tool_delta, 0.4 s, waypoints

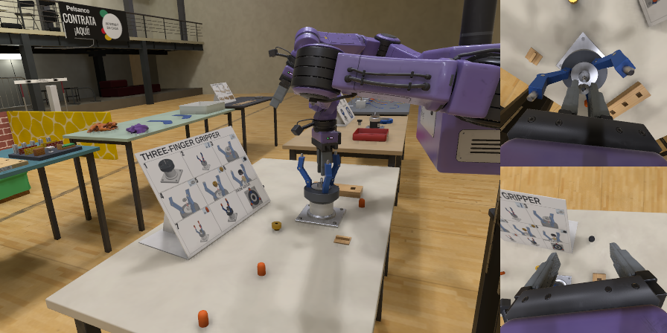R 86 118 1178, -48 87 16, 22 -5 97, 94. L 206 310 972, 0 100 0, -13 0 99, 21. Base. Camera 1242, -2 28 96, 100 5 0

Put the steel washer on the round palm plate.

L507499510500501500479
